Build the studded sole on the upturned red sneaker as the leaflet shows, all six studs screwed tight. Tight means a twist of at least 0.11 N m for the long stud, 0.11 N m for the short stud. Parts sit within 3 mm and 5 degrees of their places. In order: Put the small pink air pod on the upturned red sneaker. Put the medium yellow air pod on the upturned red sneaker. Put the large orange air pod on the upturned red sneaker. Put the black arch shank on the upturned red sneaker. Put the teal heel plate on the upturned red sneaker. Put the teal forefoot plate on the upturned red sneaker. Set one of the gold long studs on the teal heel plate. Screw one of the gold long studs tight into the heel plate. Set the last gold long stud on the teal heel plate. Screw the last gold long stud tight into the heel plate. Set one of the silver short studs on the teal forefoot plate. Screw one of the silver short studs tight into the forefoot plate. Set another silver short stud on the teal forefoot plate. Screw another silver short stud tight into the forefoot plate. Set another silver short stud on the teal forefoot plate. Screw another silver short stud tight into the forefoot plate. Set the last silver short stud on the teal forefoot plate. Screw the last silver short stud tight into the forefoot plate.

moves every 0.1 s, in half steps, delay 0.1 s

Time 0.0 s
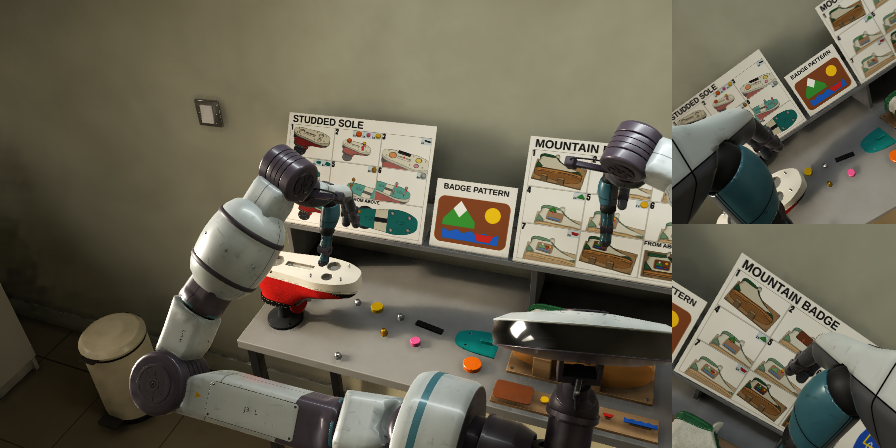C534 R623704536499600499544501590119t521486652i530630654m506630655e699682443 L481701537500600500457500410119t521514652i530370654m506370654e401724466

hold
R500498500 L500498500
R500490500e500510510 L500490500e502498508
R500480498e498514517 L500480498e505492511
R500472498e498504515 L500472498e502482510
R500464498e495494514 L500466498500500500500e502474510
R500454500e493484512 L500454500e502464508
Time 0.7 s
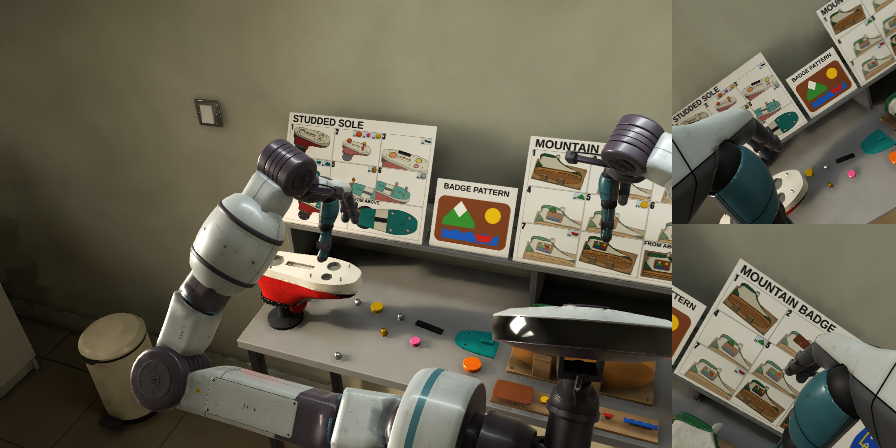C534 R623701536499600499544501590119t521486652i530630654m506630655e699684445 L481697537500600500457500410119t521514652i530370654m506370654e402722468

R500452500e493482512 L500452500e505460511
R500444500502500500500e490476511 L500444500e506456515
R500446500e490472509 L500446500e505456511
R500454500e491472506 L500454500e501460504
R500460500e493472504 L500462500e500464500
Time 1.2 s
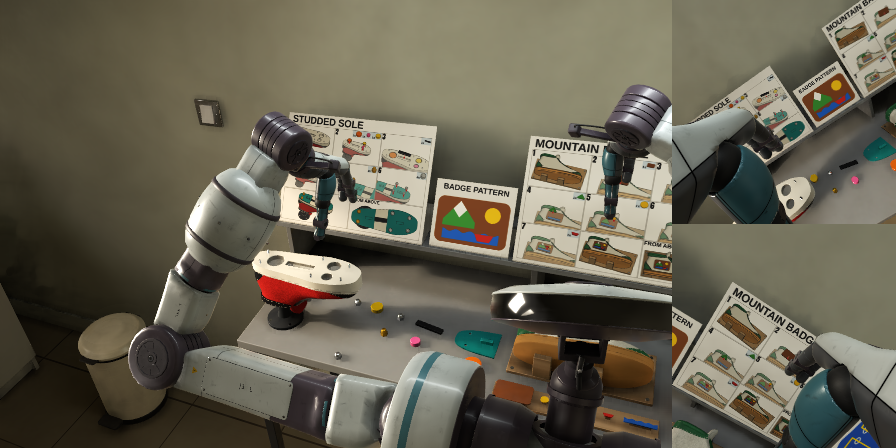C534 R623686535499600500543500590119t521486652i530630654m506630655e696678448 L481683537501600501457501410119t521514652i530370654m506370654e403711471

R500464498e495474503 L500464500e500466500
R500460498e493472504 L500460500502500500500e500464502
R498462500e495472503 L500460500e500464500
R500460500e492468502 L500460498e500460498
R500458500e494468501 L500460498e500458500
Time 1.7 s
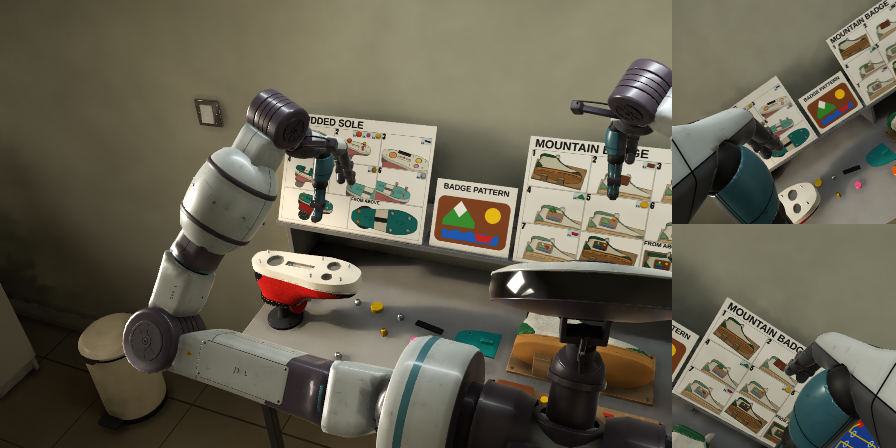C534 R623675535499600500543500590119t521486652i530630654m506630655e695671449 L481673537501600501457501410119t521514652i530370654m506370654e403701471

R500456498e492468502 L500458500e500458502
R500460500e494468500 L500458500e500460498
R500462500e494470500 L500464500e500462498
R500464500e494472500 L500466498e497464497
R500464498e494470500 L500464498e499464496
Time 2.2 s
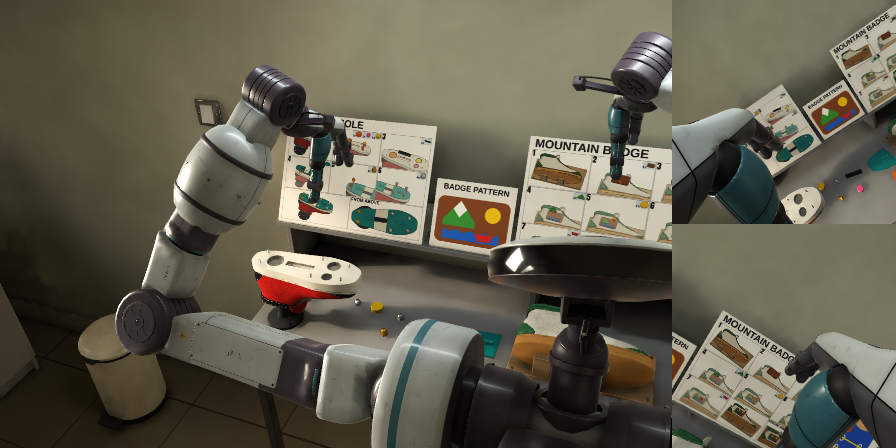C534 R623664535499600500543500590119t521486652i530630654m506630655e693662449 L481662537501600501457501410119t521514652i530370654m506370654e403690471

R500464498e493470498 L500464498e499464496
R500468498e493474498 L500468498e497466497
R500470500502500500500e493474498 L500470500e497468495
R498468500e493474496 L500470500e497468495
R498470500e493472496 L500470500502500500500e497468495
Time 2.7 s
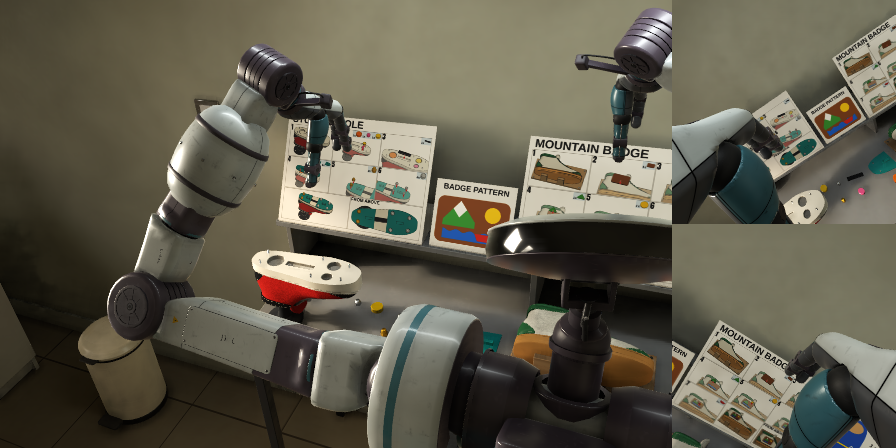C534 R623655535500600501544500590119t521486652i530630654m506630655e692655448 L481653536501600501457502410119t521514652i530370654m506370654e403681470

R500468498e493472496 L500468500e497466495
R500470498e492474494 L500470498e496466493
R500466498e490470492 L500466498e496462493
R500462500e487466491 L500460498e496456491
R500460500e487464489 L500458500e495448487
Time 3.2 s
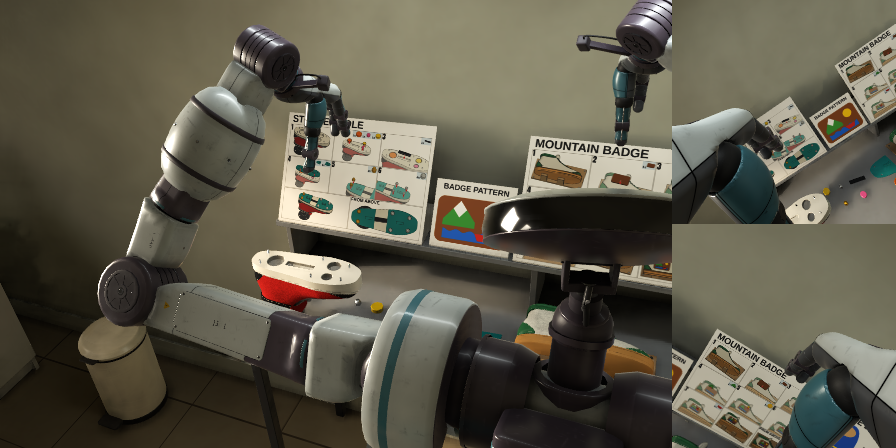C534 R622646535500600501543499590119t521486652i530630654m506630655e690647447 L481644536501600502457502410119t521514652i530370654m506370654e402671468

R500462500e486466487 L500462500e492448484
R502466500e484472487 L500466500e492450484
R502472501e482476486 L500470502500500500500e491450482
R501482504e481480482 L503478503e490450478
R501492506498500500500e483492488 L503488505498500500500e491462482
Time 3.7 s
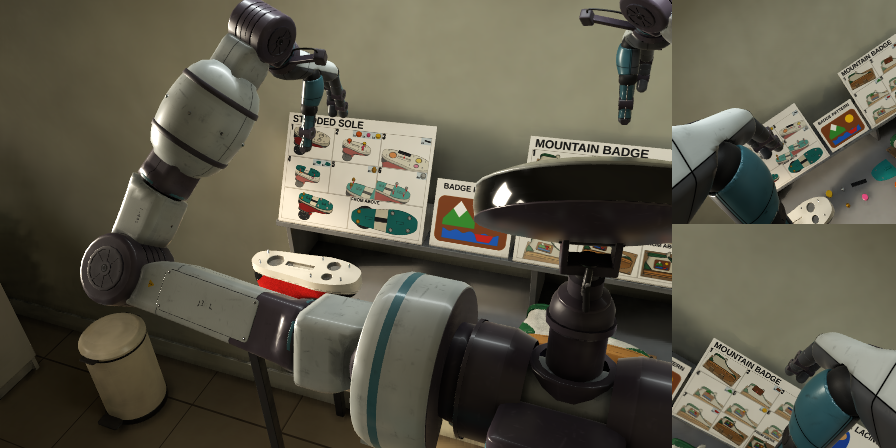C534 R623636535500600501544499590119t521486652i530630654m506630655e686639443 L481634536501600502457502410119t521514652i530370654m506370654e400657464

R503504505e486510501 L501500506e496480491
R504514507e494520510 L501506506
R501502506500500500500 L501500504
R500494500
L499494496
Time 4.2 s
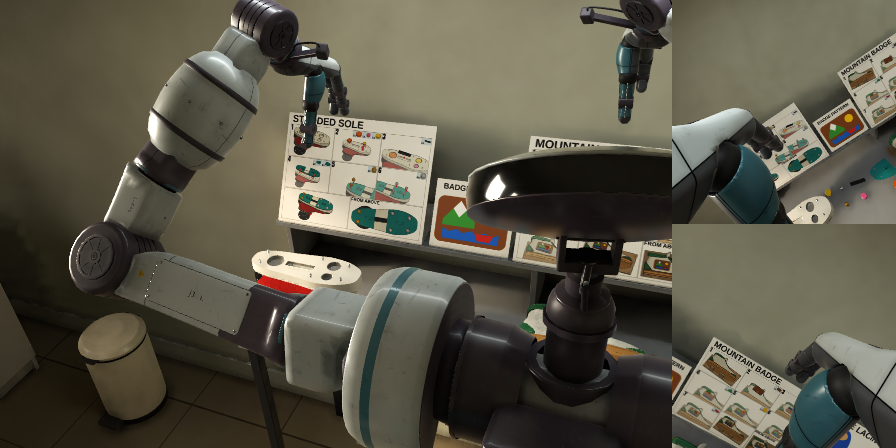C534 R623637536499600499543501590119t521486652i530630654m506630655e683641443 L481634538500600500457500410119t521514652i530370654m506370654e399652462

L499496494500500500500
B500501500
B500504501
B501507503
B502511504
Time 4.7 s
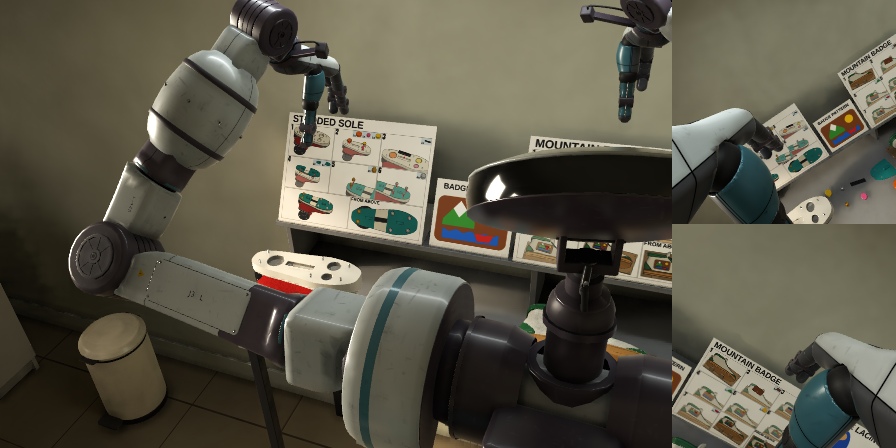C534 R623636536499600500543501590119t521486652i530630654m506630655e682640443 L481633537500600500457500409119t521514652i530370654m506370654e398651462

B503516506
B504520507
B504523508
B504525509
B505528510
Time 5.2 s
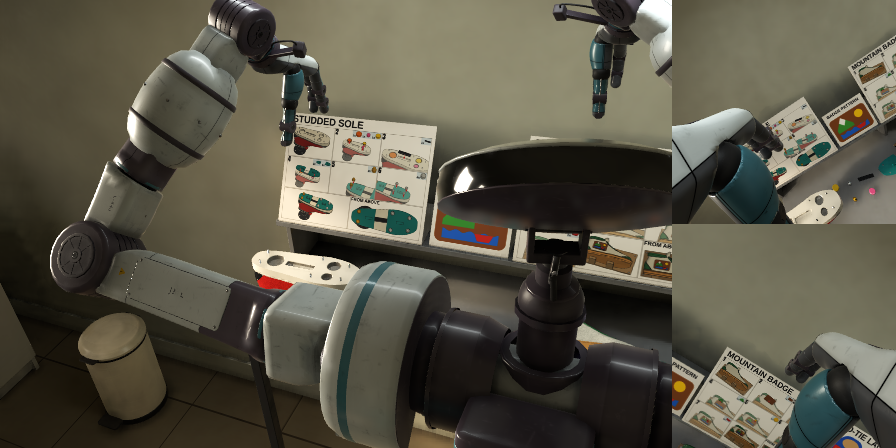C534 R611636543499600500541501591119t521486652i530630654m506630655e674640451 L470633541500600500460500409119t521514652i530370654m506370654e389651464

B505531511
B505534512
B506535513
B506537513
B506538513
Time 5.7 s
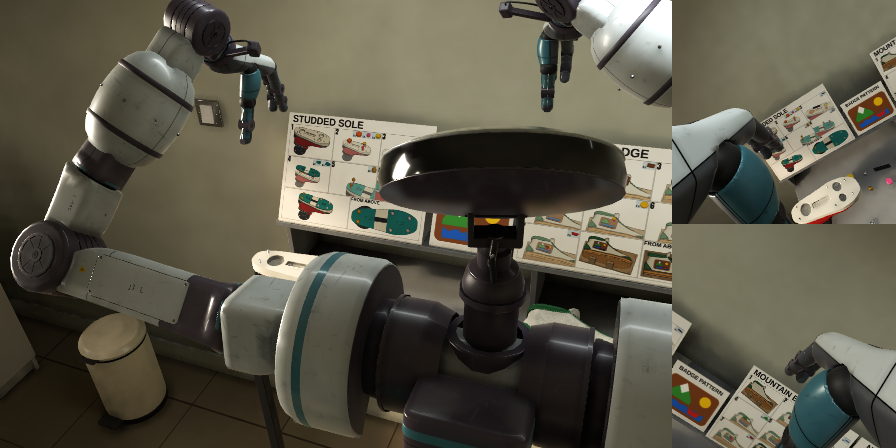C534 R590636555499600499537501593119t521486652i530630654m506630655e656640466 L449633547500600500464500407119t521514652i530370654m506370654e371651467

B506538513
B507538514
B507539514
B506538513
B506537513
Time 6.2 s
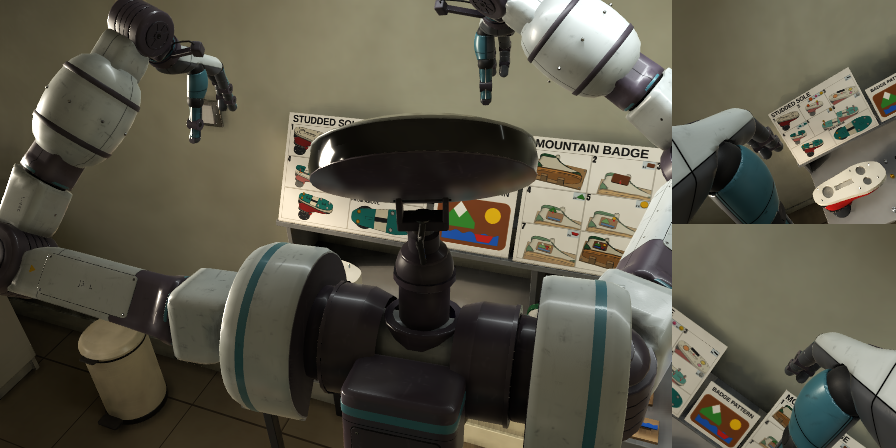C534 R563636569499600499533501595119t521486652i530630654m506630655e634640484 L423633554500600500468500405119t521514652i530370654m506370654e350651469

B506535513
B505534512
B505531511
B505529510
B505526509
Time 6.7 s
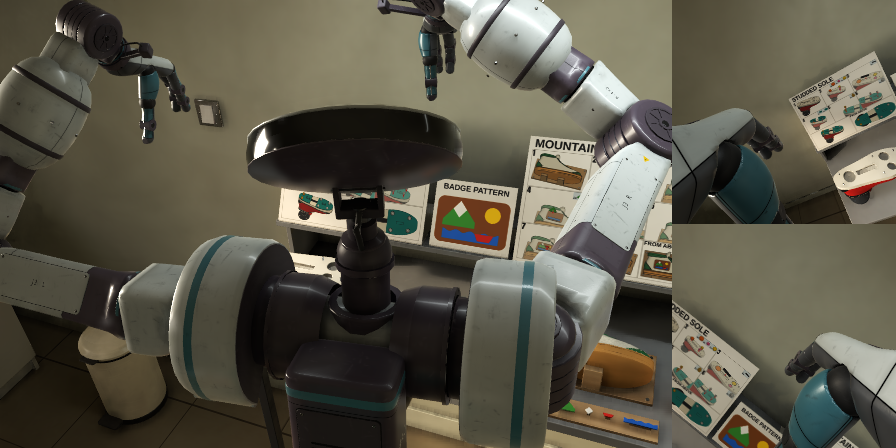C534 R538636580499600499528501596119t521486652i530630654m506630655e613640498 L398633559500600500473500404119t521514652i530370654m506370654e330651470

B504523508
B503519507
B502516506
B502512504
B502508503
